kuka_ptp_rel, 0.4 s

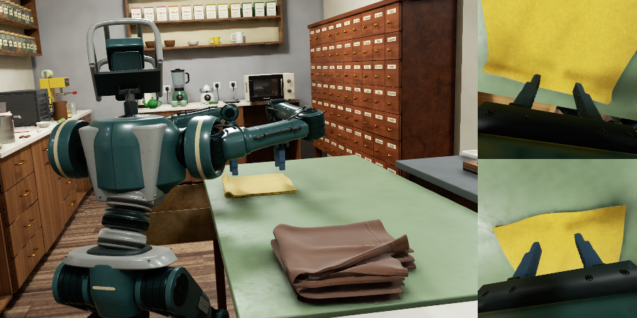R joints 103 60 -95 93 -84 95 -80, 482 -341 873, 0 0 -100, -92 -39 0, 58. L joints 93 -21 -80 57 87 -99 10, 416 -185 869, 0 0 -100, -93 -38 0, 57. Torso joints 240. Base. Camera -1273 -661 1238, 95 26 -18, 25 -97 -6

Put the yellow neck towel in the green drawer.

R: PTP_REL {A1 -3.88, A2 1.38, A3 -0.96, A4 0.59, A5 -1.91, A6 -4.29, A7 -0.19}
L: PTP_REL {A1 -3.61, A2 0.77, A3 -2.16, A4 0.96, A5 -2.14, A6 2.42, A7 -0.85}
